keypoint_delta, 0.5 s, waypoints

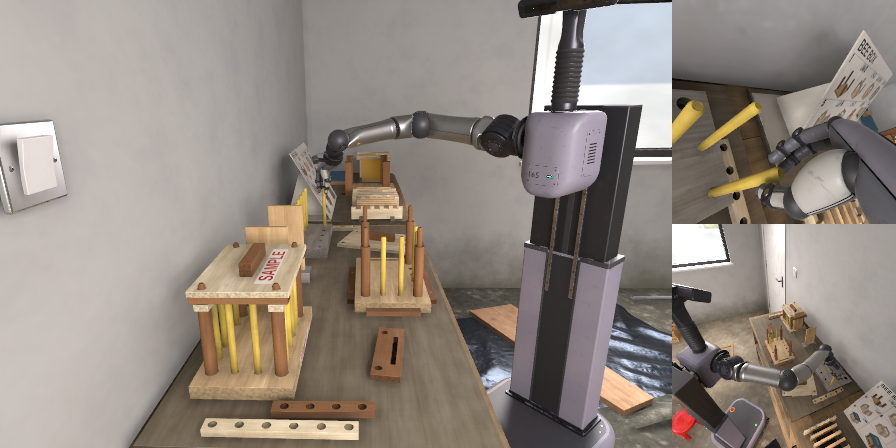R -50 311 1479, 0 100 0, -46 0 89, 20, tips 12 23 105, 20 56 105, 5 56 106, -8 34 55. Base. Camera 483, -1 28 96, 100 2 0

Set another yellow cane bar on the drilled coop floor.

R500500499494500510505500489t501506500i500494500m500495500r500500500 B500500500
